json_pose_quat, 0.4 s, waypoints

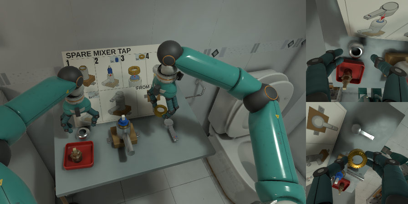R 536 -101 1004, 0 -1 -100, -88 -47 1, 38, tips 0 -28 145, 12 27 146, -12 27 146. L 612 178 904, 0 1 -100, -2 -100 -1, 66, tips 0 42 145, 12 -41 146, -12 -41 147. Camera 77 139 1583, 63 -28 -73, -32 -94 9
{"right": {"position": [0.536, -0.101, 1.004], "rotation": [0.004, 0.856, -0.516, 0.002], "gripper": 0.038, "thumb": [0.000, -0.028, 0.145], "index": [0.012, 0.027, 0.146], "middle": [-0.012, 0.027, 0.146]}, "left": {"position": [0.612, 0.178, 0.904], "rotation": [0.003, -1.000, 0.009, -0.001], "gripper": 0.066, "thumb": [0.000, 0.042, 0.145], "index": [0.012, -0.041, 0.146], "middle": [-0.012, -0.041, 0.147]}}

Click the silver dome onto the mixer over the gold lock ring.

{"right": {"position": [0.558, 0.018, 1.008], "rotation": [0.000, 0.913, -0.408, 0.004], "gripper": 0.023, "thumb": [0.000, -0.005, 0.137], "index": [0.012, 0.008, 0.140], "middle": [-0.012, 0.007, 0.140]}, "left": {"position": [0.612, 0.178, 0.905], "rotation": [0.002, -1.000, 0.010, -0.002], "gripper": 0.067, "thumb": [0.000, 0.043, 0.145]}}
